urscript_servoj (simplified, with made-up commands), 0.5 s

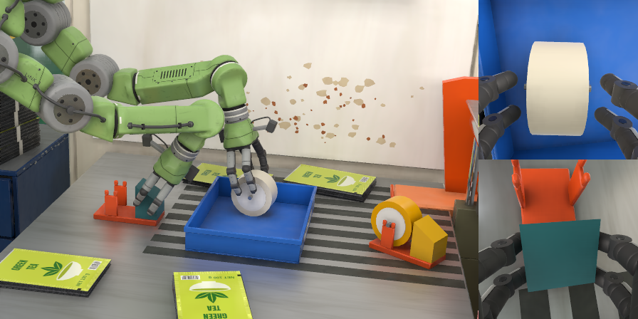R joints -24 -24 65 45 163 128 88, 304 34 54, -45 32 -83, 34 92 16, 53, tips 19 -35 146, 18 34 146, -18 34 146, -18 -35 146. L joints -14 -10 43 69 150 103 -131, 533 75 80, 26 -10 -96, -38 -92 -1, 75, tips 18 46 146, 18 -45 146, -18 -45 146, -18 45 146. Torso joints 685. Camera 351 -1641 721, 8 94 -32, 100 -7 4
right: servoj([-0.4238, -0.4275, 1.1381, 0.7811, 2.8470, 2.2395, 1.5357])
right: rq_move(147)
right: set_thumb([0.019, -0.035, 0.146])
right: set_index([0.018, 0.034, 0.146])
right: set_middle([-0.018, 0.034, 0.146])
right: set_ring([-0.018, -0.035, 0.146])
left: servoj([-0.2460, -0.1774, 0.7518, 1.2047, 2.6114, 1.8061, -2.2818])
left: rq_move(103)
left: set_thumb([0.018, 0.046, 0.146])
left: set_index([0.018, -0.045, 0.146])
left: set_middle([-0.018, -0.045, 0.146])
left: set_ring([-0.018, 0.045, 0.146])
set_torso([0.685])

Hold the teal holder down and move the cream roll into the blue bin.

right: servoj([-0.4241, -0.4253, 1.1359, 0.7792, 2.8476, 2.2392, 1.5363])
right: rq_move(177)
right: set_thumb([0.019, -0.028, 0.145])
right: set_index([0.018, 0.024, 0.145])
right: set_middle([-0.018, 0.024, 0.145])
right: set_ring([-0.018, -0.025, 0.145])
left: servoj([-0.2433, -0.2084, 0.8134, 1.2383, 2.5696, 1.8946, -2.3245])
left: rq_move(102)
left: set_index([0.018, -0.046, 0.146])
left: set_middle([-0.018, -0.046, 0.146])
left: set_ring([-0.018, 0.046, 0.146])
